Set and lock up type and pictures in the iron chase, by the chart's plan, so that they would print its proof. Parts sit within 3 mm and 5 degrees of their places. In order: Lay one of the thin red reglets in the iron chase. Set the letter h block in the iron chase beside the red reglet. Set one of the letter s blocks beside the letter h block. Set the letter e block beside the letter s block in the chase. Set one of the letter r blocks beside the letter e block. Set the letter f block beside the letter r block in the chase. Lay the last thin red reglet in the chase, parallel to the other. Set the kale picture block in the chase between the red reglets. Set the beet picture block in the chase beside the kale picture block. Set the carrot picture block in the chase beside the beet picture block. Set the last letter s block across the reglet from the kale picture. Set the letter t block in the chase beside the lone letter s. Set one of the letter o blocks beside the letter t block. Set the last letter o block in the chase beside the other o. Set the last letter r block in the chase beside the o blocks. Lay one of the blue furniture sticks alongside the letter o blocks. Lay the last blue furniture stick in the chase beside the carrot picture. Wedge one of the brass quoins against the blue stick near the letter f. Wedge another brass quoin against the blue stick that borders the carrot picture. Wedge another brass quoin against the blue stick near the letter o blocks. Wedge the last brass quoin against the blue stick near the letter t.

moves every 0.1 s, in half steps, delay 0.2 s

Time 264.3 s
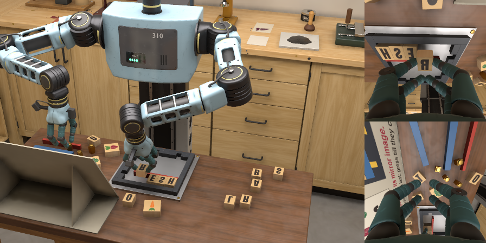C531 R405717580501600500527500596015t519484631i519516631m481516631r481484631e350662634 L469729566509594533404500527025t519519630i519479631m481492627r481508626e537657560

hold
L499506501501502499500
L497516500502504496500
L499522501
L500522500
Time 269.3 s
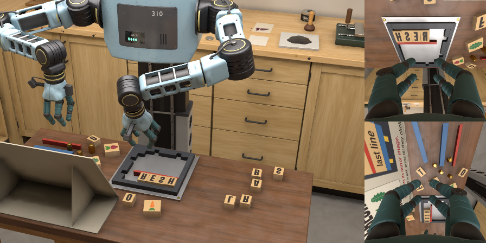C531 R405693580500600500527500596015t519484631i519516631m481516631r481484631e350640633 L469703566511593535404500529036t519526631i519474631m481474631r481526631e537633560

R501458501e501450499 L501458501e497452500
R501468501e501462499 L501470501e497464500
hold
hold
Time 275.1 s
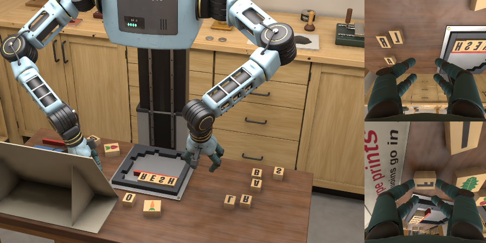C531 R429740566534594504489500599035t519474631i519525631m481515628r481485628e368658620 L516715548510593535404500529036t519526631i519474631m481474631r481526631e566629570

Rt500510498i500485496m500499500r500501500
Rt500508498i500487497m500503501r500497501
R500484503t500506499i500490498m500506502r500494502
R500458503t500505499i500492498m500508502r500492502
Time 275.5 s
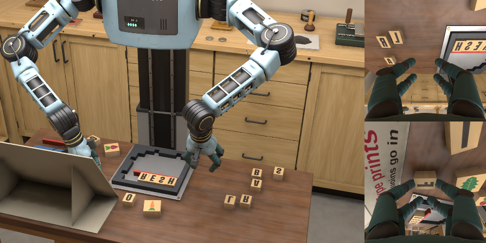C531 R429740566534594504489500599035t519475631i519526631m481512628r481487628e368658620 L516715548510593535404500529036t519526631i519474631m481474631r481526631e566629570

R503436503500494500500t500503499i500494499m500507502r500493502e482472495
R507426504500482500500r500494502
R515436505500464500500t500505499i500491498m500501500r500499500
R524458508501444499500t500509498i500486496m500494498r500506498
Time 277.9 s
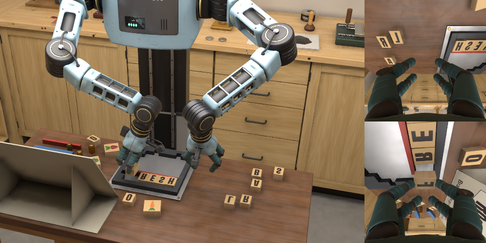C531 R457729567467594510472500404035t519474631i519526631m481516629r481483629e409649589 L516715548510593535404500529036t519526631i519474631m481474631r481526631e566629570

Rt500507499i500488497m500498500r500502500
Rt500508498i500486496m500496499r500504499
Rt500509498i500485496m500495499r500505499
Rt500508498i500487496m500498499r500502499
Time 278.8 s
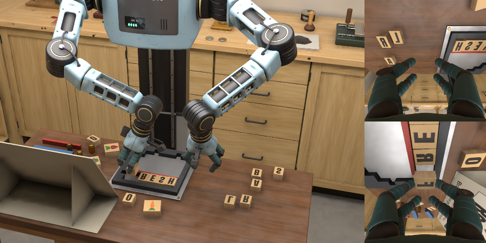C531 R457729567467594509473500404035t519474631i519526631m481516629r481483629e409649589 L516715548510593535404500529036t519526631i519474631m481474631r481526631e566629570

Rt500506499i500491498m500501500r500499500
Rt500507498i500488497m500497499r500503499
R499500501t500508498i500487497m500496499r500504499
R500508503500500497500
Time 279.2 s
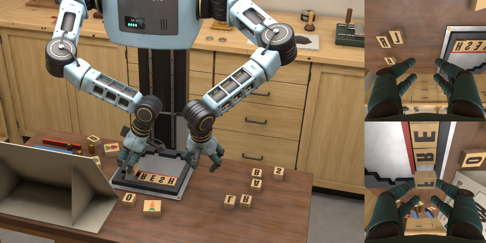C531 R457729568467594509473500404035t519475631i519526631m481518629r481482629e409649589 L516715548510593535404500529036t519526631i519474631m481474631r481526631e566629570

R503518503500502494500t500507499
R503528503t500506499i500489497m500501500r500499500
R501530504499500496500t500505499i500490498m500502501r500498501
R500526503t500505499i500492498m500503501r500496501
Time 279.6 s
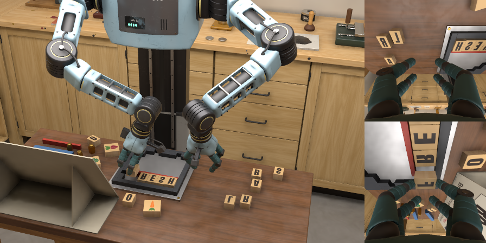C531 R458733568469594510472501404035t519475631i519526631m481516629r481484629e409650589 L516715548510593535404500529036t519526631i519474631m481474631r481526631e566629570

R501516501t500504499m500504501
R504510502i500493499r500497501
R506504500i500492498m500502500
Rt500507498i500489497m500498499r500502499
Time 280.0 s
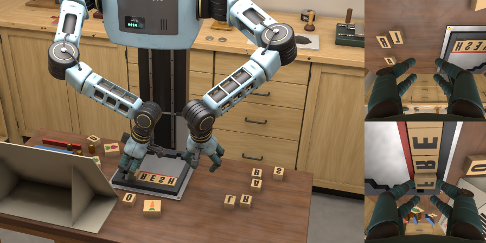C531 R458736567469595509472501404036t519474631i519526631m481519630r481480630e411651590 L516715548510593535404500529036t519526631i519474631m481474631r481526631e566629570

Ri500487497m500496499r500504499
Rt500508499i500487497m500495499r500505499
Rt500508498i500486496m500496499r500504499
hold
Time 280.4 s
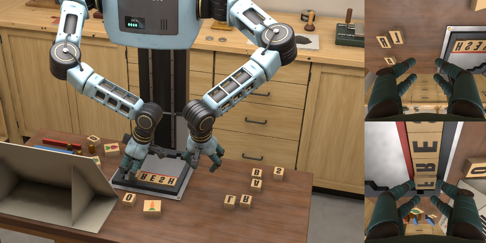C531 R459736567470595509472501404035t519475631i519526631m481516629r481484629e411652590 L516715548510593535404500529036t519526631i519474631m481474631r481526631e566629570

Rt500507498i500489497m500501500r500499500
Rt500503499i500494499m500501500r500499500
Rt500500501i500500501
Rt500498500i500502500m500502500r500498500
Rt500496500i500504500m500504501r500496501
Rt500493499i500506499m500511501r500489501
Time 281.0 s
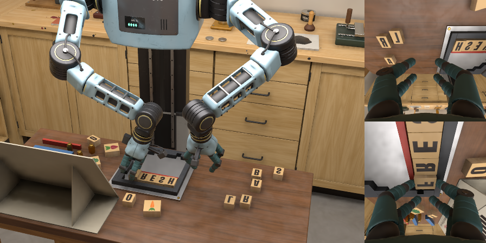C531 R459736567470595509472501404038t519474631i519527632m481516629r481484629e411651590 L516715548510593535404500529036t519526631i519474631m481474631r481526631e566629570

Rt500495500m500512502r500488502
Rt500499500i500501499m500510501r500490501
Ri500499500m500507501r500494501
hold
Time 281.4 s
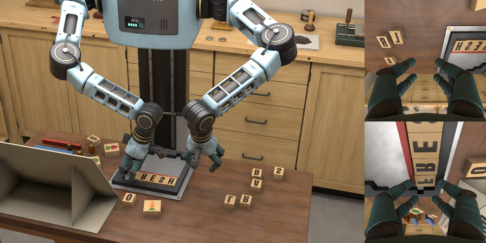C531 R459736567470595509472501404049t519468631i519532631m481525630r481474630e411651590 L516715548510593535404500529036t519526631i519474631m481474631r481526631e566629570

hold
R497492503r500499500
R497480503r500499500
R493468507
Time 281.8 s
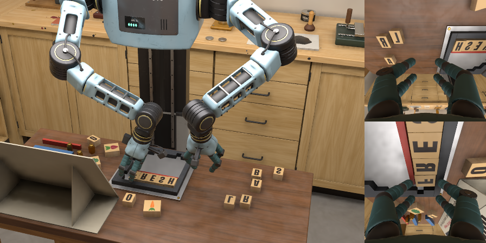C531 R459736567470595509472501404046t519469631i519531631m481530631r481470631e411651590 L516715548510593535404500529036t519526631i519474631m481474631r481526631e566629570

R481462515499502499500
R464464528499502496500
R443472545499500493500 L497498503
R421480559496500490500
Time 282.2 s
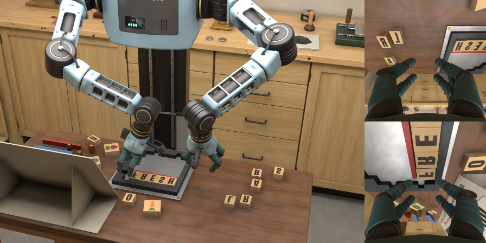C531 R455730570471595509472500404046t519469631i519531631m481530631r481470631e406649589 L516715548510593535404500529036t519526631i519474631m481474631r481526631e566630570

R402484574496500487500
R392486584496500487500
R386488589498500486500
R385492591498500486500
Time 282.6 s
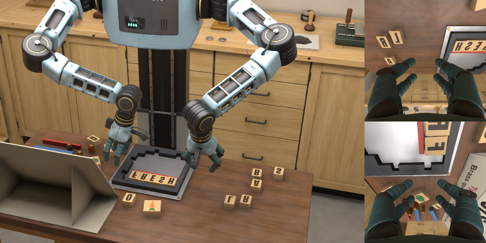C531 R439727581478597505473499404046t519469631i519531631m481530631r481470631e385645594 L516715548510593535404500529036t519526631i519474631m481474631r481526631e566630570

R385498593498500486500
R386504592498502486500
R386510592496502487500
R388516591496500487500
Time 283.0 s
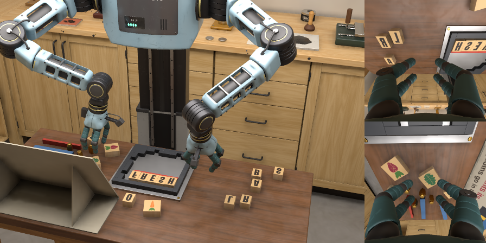C531 R420727596487599503472500404046t519469631i519531631m481530631r481469631e363640611 L516715548510593535404500529036t519526631i519474631m481474631r481526631e566630570

R388520591496500487500
R394522585498500486500
R405522577498500489500
R423520564497500491500
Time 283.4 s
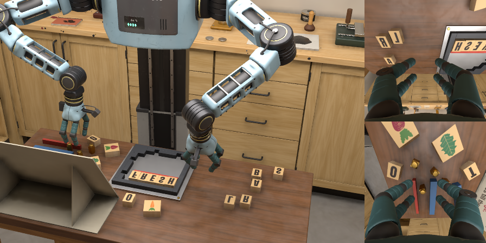C531 R402730610496600501472500404046t519469631i519531631m481530631r481469631e350633637 L516715549510593535404500529036t519526631i519474631m481474631r481526631e566630570

R442514549497500494500
R463510531499500496500
R481504518
hold
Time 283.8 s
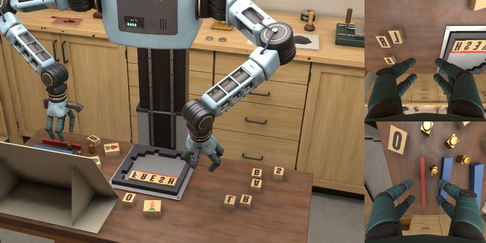C531 R392733617500600500472500404046t519469631i519531631m481530631r481469631e347627653 L516715549510593535404500529036t519526631i519474631m481474631r481526631e566630570

L501500501
hold
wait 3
R503500500
R504500499
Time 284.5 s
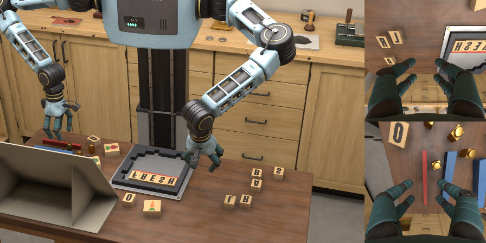C531 R392733618500600500472500404046t519469631i519531631m481530631r481469631e347627654 L516715548511593535404500529036t519526631i519474631m481474631r481526631e566630570

hold
hold
hold
R501502504t500506500i500494500m500495500r500506500
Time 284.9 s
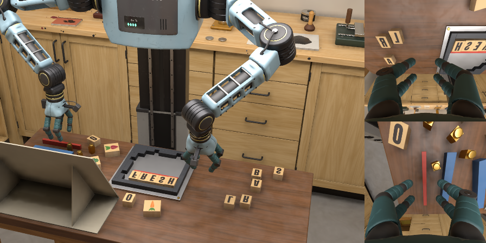C531 R392733617500600500472500404046t519469631i519531631m481530631r481469631e347627654 L516715548511593535404500529036t519526631i519474631m481474631r481526631e566630570

R501506504t500512500i500488500m500489500r500512500
R501512504t500512500i500488500m500489500
R501516504t500505500i500495500m500495500r500504500
R501522501500498500500t500504499i500493498m500494499r500506499
R501526501t500503500i500496500m500496500r500504500
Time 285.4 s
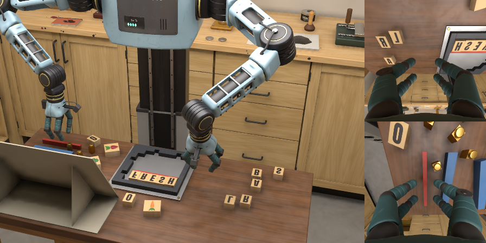C531 R392735618500600500472500404024t519480631i519520631m481521631r481480631e347628653 L516715548510593535404500529036t519526631i519474631m481474631r481526631e566630570

R501528501t500503499i500496499m500497499r500504499
R501528504t500506498i500491497m500492497r500508497
R500526503t500501500i500498500m500499500r500501500
R501522501t500503500i500494499m500495499r500506499
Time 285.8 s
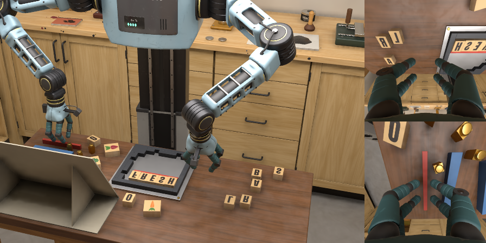C531 R392739618500600500473500404015t519484630i519515630m481516630r481484630e348630649 L516715548511593535404500529036t519526631i519474631m481474631r481526631e566630570

R501518501t500498501i500502501m500502501r500499501
R501512501t500498501i500504502m500502502r500497502
hold
Ri500503501r500497501
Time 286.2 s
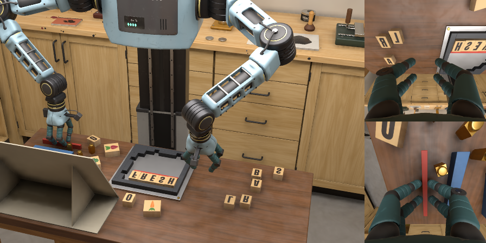C531 R392743618500600500473500404013t519485631i519513630m481515630r481486630e348632647 L516715548511593535404500529036t519526631i519474631m481474631r481526631e566630570

hold
hold
Rt500505500i500495500m500494500r500505500
hold
Rt500505500i500495500m500494500r500505500
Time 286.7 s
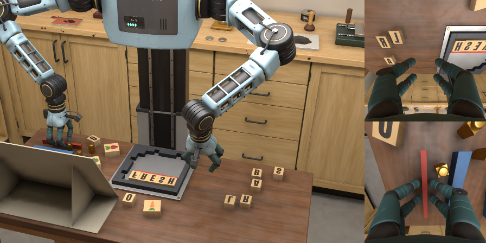C531 R392743618500600500473500404015t519484631i519516631m481516631r481484631e348632646 L516715548511593535404500529036t519526631i519474631m481474631r481526631e566630570

Rt500505500i500495500m500494500r500505500
Rt500501499i500498499m500498499r500501499
Rt500504498i500493497m500493497r500507497
Rt500508496i500488494m500487494r500512494
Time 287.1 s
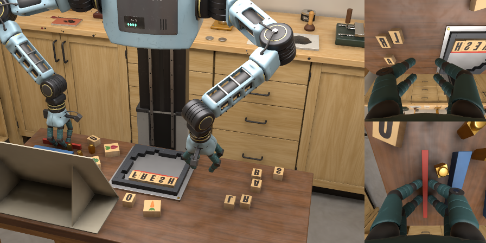C531 R392743618500600500473500404007t519488631i519512632m481511632r481488631e348632647 L516715548510593535404500529036t519526631i519474631m481474631r481526631e566630570

Rt500510496i500485493m500485493r500515493
hold
Rr500514494
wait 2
R501484501
R501458501
R508434500500506500500
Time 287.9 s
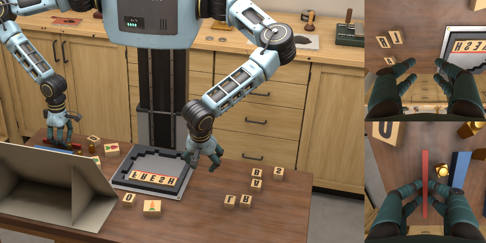C531 R392743618500600500473500404005t519489631i519511631m481510631r481489631e348632647 L516715548511593535404500529036t519526631i519474631m481474631r481526631e566630570

R519422496500518500500
R537432490500536500500
R559454481500556500500
R580474472500578500500
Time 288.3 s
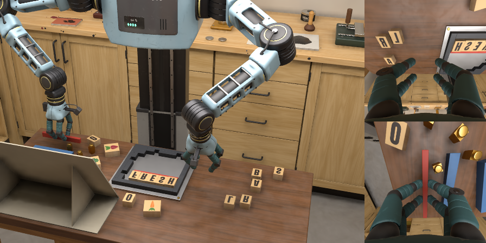C531 R394731617500600500465500406005t519490631i519511631m481510631r481489631e347627653 L516715549511593535404500529036t519526631i519474631m481474631r481526631e566630570

R600482464500598500500
R612484459500612500500
R619486458497618500500
R622488458497620500500
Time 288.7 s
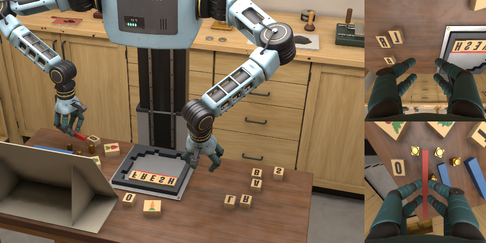C531 R409728612500600500423500436005t519490631i519511631m481510631r481489630e349634640 L516715548511593535404500529036t519526631i519474631m481474631r481526631e566630570

R623492459497620500500
R622494461499620499500
R620498459499620499500
R620502459499620499500
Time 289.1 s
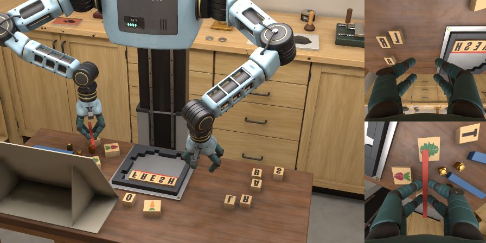C531 R429726604499600500400499500005t519490631i519511631m481510631r481489630e360648623 L516715548511593535404500529036t519526631i519474631m481474631r481526631e566630570

R620506459499620499500
R620510459497620500500
R620512459497620500500
R619516458497620500500
